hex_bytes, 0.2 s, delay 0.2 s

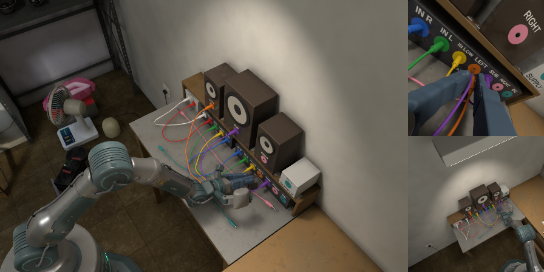R 146 1112 665, 86 30 40, 50 -44 -75, 12. Base. Camera 1167, -2 78 62, 100 3 0

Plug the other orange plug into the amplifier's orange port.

81880683E800800800FF0800800800
